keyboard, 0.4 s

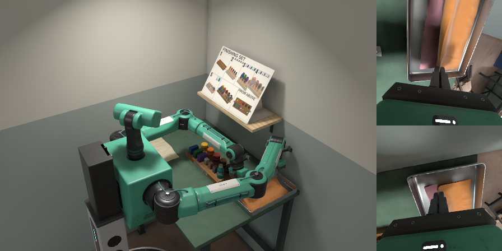R 457 1261 1463, 3 100 -5, 54 -6 -84, 3. L 268 1257 1345, 21 92 -32, 50 -38 -77, 3. Base. Camera 1321, -1 54 84, 100 1 0

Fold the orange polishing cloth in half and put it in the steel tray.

R> a10 f22 w16 z3 L> a11 f20 w16 z3
